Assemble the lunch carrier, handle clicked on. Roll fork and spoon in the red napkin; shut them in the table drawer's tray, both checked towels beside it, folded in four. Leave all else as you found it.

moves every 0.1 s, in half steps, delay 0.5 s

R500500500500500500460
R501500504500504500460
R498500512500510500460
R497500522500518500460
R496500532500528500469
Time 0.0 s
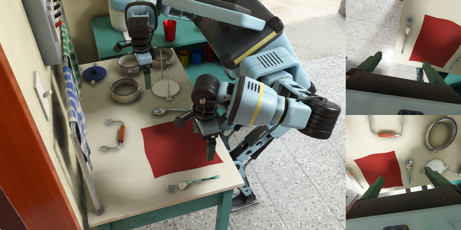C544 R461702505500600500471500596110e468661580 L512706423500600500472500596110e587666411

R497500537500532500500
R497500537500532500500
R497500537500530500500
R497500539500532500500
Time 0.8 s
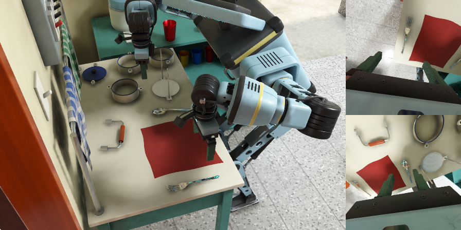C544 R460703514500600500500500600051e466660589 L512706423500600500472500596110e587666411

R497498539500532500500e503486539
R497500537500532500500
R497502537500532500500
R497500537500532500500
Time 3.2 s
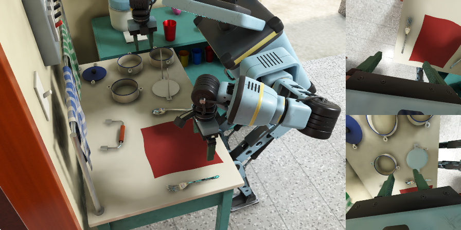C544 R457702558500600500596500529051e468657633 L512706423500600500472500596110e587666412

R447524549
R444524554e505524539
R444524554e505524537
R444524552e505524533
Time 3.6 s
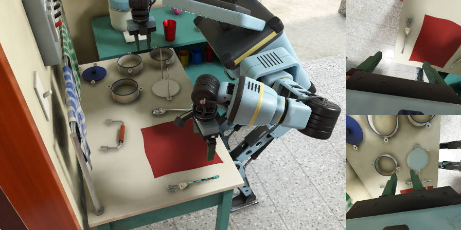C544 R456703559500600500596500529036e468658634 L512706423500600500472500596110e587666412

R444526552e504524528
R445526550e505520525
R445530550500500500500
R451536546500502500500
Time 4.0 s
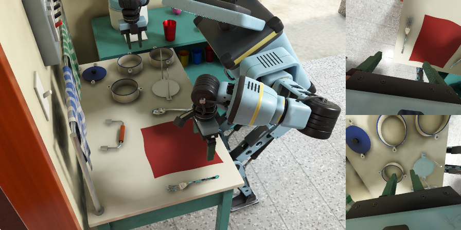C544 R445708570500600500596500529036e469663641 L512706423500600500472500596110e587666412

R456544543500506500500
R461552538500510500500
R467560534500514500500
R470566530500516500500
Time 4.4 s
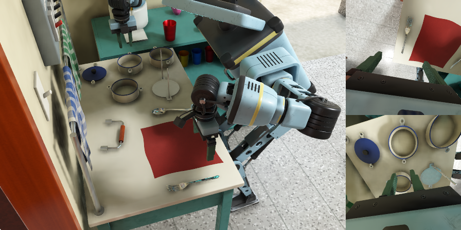C544 R433714581500600500596500529036e470668648 L512706423500600500472500596110e587666411

R473568527500516500500
R478556523499512502500e501516509
R485538516499510502500
R493518508
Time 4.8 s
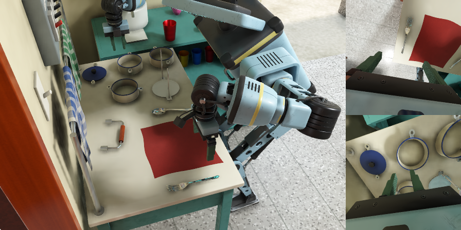C544 R423724591501600500597499524036e470674651 L512706423500600500472500596110e587666412

R499508502
hold
hold
R501508498500500500490
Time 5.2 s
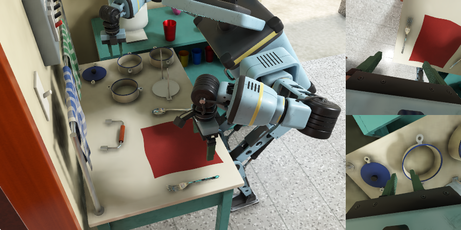C544 R419736596501600500599499514036e469680653 L512706423500600500472500596110e587666412

R502520494
R504536495
R504542495502500501500
R501538498
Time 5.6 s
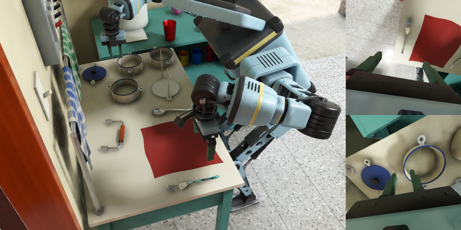C544 R418739597500600500599500512036e469680654 L512706423500600500472500596110e587666411

R501528498
R500514500
R500504500
hold
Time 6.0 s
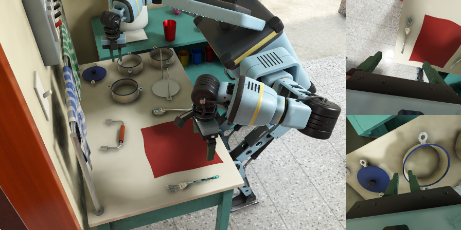C544 R418743596500600500599500512026e469682654 L512706423500600500472500596110e587666412

R500500500500500500475
hold
hold
hold
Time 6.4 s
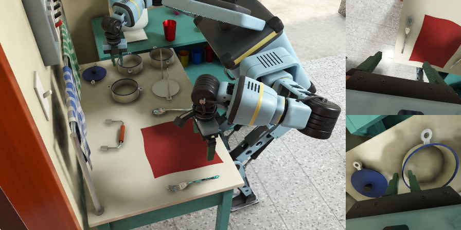C544 R418750596500600501599500512026e468684653 L512706423500600500472500596110e587666411

hold
hold
hold
hold
R500482500
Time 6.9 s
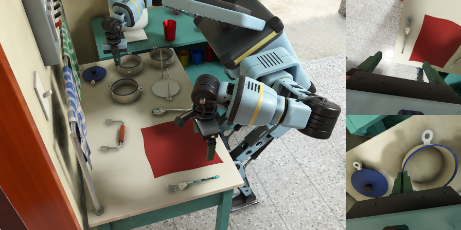C544 R418750596500600501599500512003e468684653 L512706423500600500472500596110e587666411

R500462500
R501440498
R503426497e505468497
R510422488e504462493
R517428480
R524434468
R529436459
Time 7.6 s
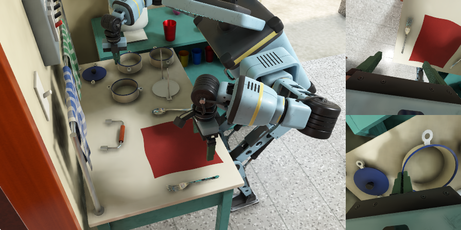C544 R418746596500600500599500512003e469683653 L512706423500600500472500596110e587666412

R532440457
R534440456
R537442455
R535444454
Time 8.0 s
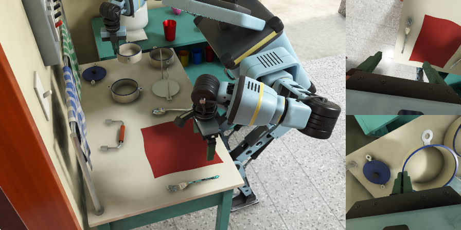C544 R420730593500600500599500511003e469676652 L512706423500600500472500596110e587666411

R539450453e501464471
R544460453501498498500
R550474453501494498500
R555486450498492499500
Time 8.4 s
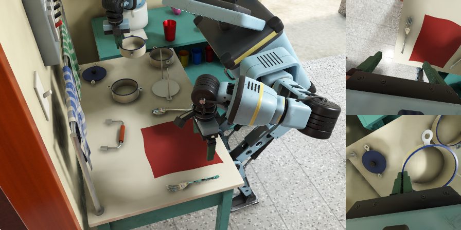C544 R427716584500600500599500512003e469670648 L512706423500600500472500596110e587666411

R559494449498492499500
R564498448500492500500
R564500448501492498500e497482468
R562500448501490498500e498480464
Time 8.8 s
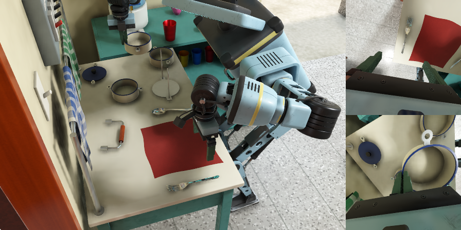C544 R435706574500600501599500512003e469663642 L512706423500600500472500596110e587666412

R560508455499492498500e497486468
R555518464498494499500e491504476
R537526482e484524485
R520530496
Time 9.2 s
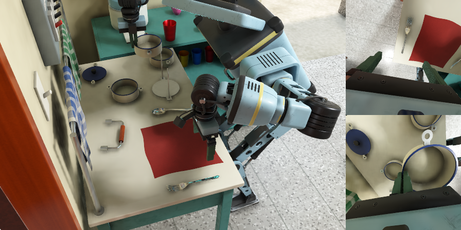C544 R448704563500600500598500518003e468660636 L512706423500600500472500596110e587666412

R508520502
hold
R502500501
hold
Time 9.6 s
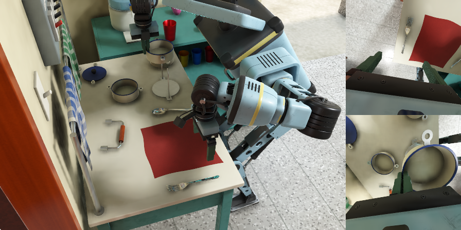C544 R461706553500600500597500524003e467658629 L512706423500600500472500596110e587666412

R500500500
R498504499
R498508499
R500512500
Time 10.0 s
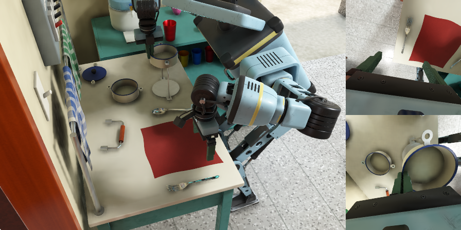C544 R464710552500600500597500524003e465661629 L512706423500600500472500596110e587666412

R500512500
R500510500
R501510498
R501510498
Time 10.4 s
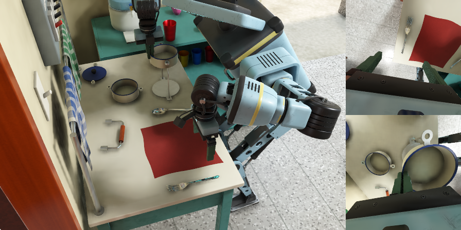C544 R464711552500600500597500524003e465661629 L512706423500600500472500596110e587666412

R500510500
R500510500
R500510500
R500512500
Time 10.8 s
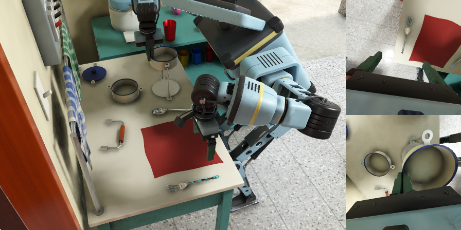C544 R463713552500600500597500524003e464663629 L512706423500600500472500596110e587666412

R500512500
R500510500
R500510500
R500510500
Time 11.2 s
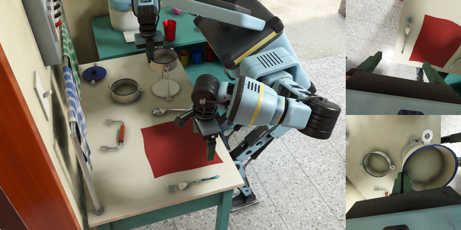C544 R463716552500600500597500524003e464664629 L512706423500600500472500596110e587666411

R500510500
R500508500
hold
hold
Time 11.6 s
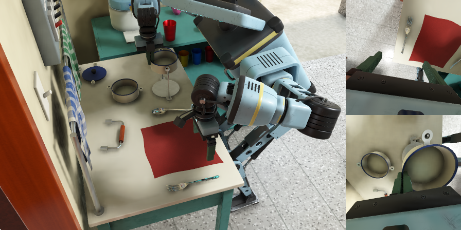C544 R463718552500600500597500524003e463665629 L512706423500600500472500596110e587666412

R500506500
R500516500
R500528500
R500534500
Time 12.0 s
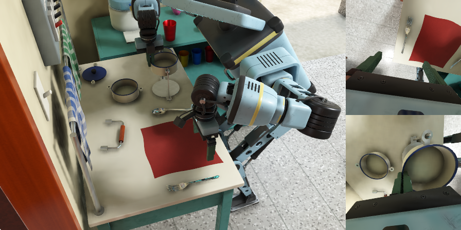C544 R463720552500600500597500524003e463666629 L512706423500600500472500596110e587666412

R500536500
R500538500e495514496
R500538500e496510499
R500538500
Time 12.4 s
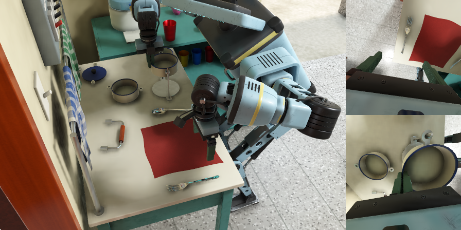C544 R463722552500600500597500524003e462667629 L512706423500600500472500596110e587666412

R502538501
R500538500
R500538500
R500536500
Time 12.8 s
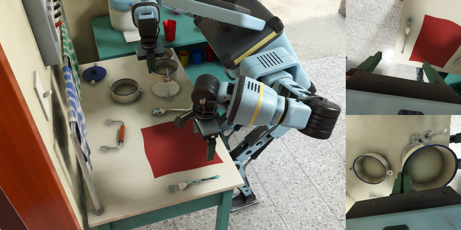C544 R463730552500600500597500524003e461671629 L512706423500600500472500596110e587666412

R500528500502500501500
R500520500
R500510500
hold
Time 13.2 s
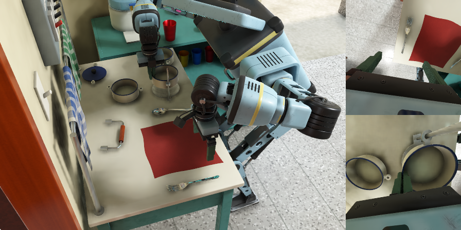C544 R463739552500600500597500524003e460674628 L512706423500600500472500596110e587666411

hold
hold
R500502500
R500504500
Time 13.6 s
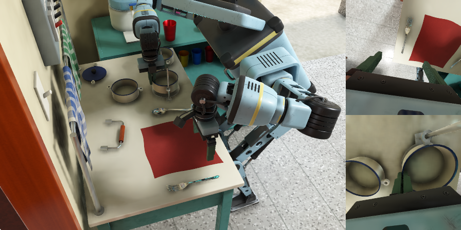C544 R463745552500600501597500524003e459678627 L512706423500600500472500596110e587666411

R500506500
R500506500
R500506500
R500506500
R502506501
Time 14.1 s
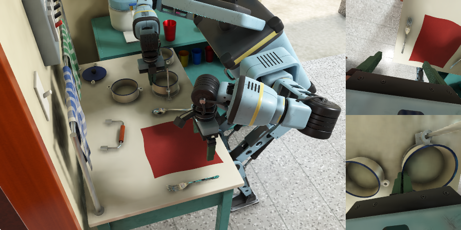C544 R463746552500600501597500524003e459678627 L512706423500600500472500596110e587666411

R502506501
R500498500
hold
hold
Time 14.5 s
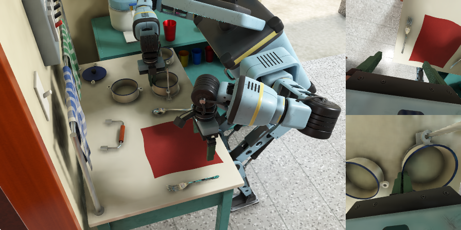C544 R463748552500600501597500524003e459679627 L512706423500600500472500596110e587666411

hold
hold
hold
R500500500500500500527
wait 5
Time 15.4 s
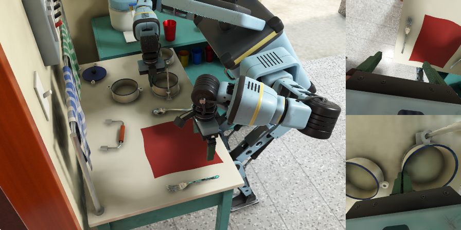C544 R463748552500600501597500524003e458679627 L512706423500600500472500596110e587666411

R500492500
R500474500
R500450500
R500430500
R498416501
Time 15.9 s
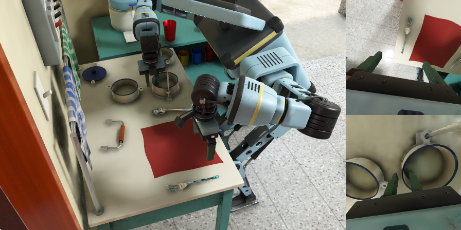C544 R463748552500600501597500524030e458679627 L512706423500600500472500596110e587666411

R494412500e513458504
R491412501e515456505
R489414501e515460500
R484422510501498498500e513470504
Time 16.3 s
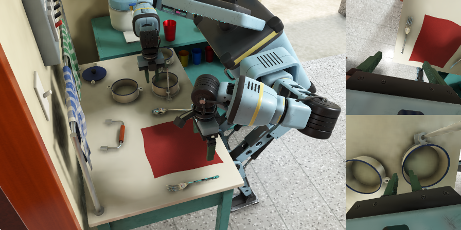C544 R463740552500600501597500524030e459677628 L512706423500600500472500596110e587666411

R479436527501492498500
R476454539500488500500
R477474541500488500500
R482490532500492500500
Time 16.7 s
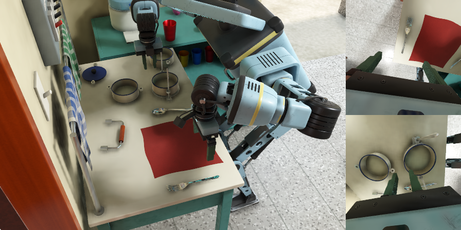C544 R462723552500600500597500524030e462668629 L512706423500600500472500596110e587666411

R491498514
hold
R500500500
hold
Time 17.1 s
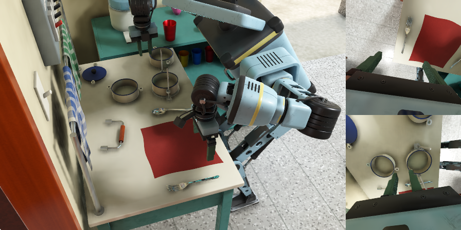C544 R457708558500600500595500530030e465664633 L512706423500600500472500596110e587666411

R497502518
R493508550
R491512579e525520575
R488514588e532520579
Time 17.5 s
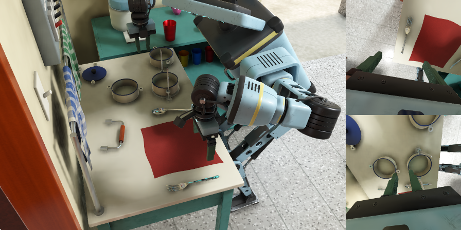C544 R456708561500600500595500532030e466665636 L512706423500600500472500596110e587666411

R488514586
R491518583
R496528576500498500500
R502538568500492500500
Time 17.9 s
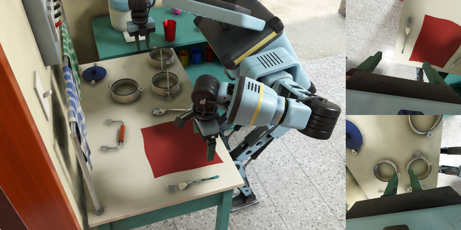C544 R455709568500600500595500532030e467666641 L512706423500600500472500596110e587666411

R509552559500488500500
R516564549500486500500
R521572542502484501496
R521576536502484501500
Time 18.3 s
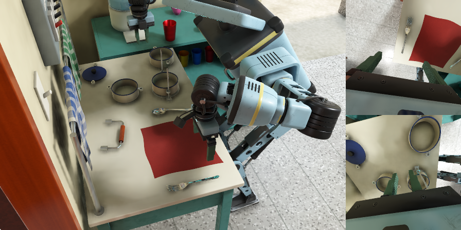C544 R453712587500600500595500532030e474672657 L512706423500600500472500596110e587666411

R517578528500488500500e529526528
R510582516
R503574505500498500500
R499554502
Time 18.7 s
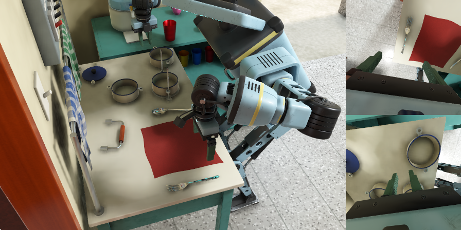C544 R455723598500600499592500540030e482681669 L512706423500600500472500596110e587666411

R500534500
R500520500
R500512500
hold
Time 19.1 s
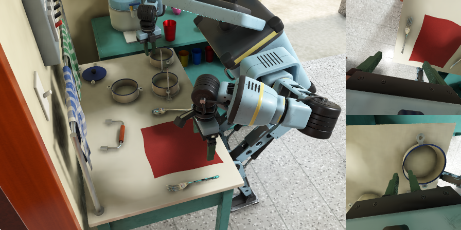C544 R459742604500600500588500548026e488688675 L512706423500600500472500596110e587666411

hold
R500500500500500500474
hold
hold
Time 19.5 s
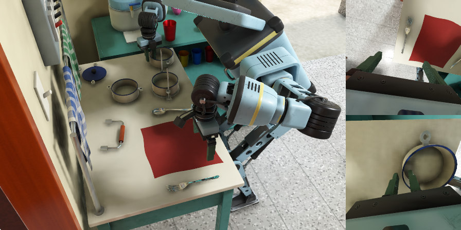C544 R459749604500600500588500548026e488690675 L512706423500600500472500596110e587666411

hold
hold
hold
hold
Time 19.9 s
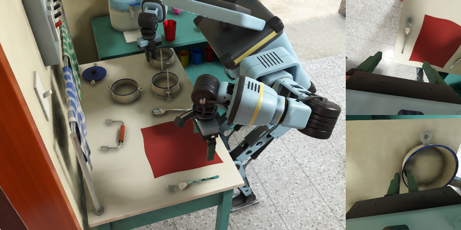C544 R459750604500600500588500548012e488691675 L512706423500600500472500596110e587666411

hold
R498482499
R494462498
R493440496
R491424495
R490416493
R489418488e486466483
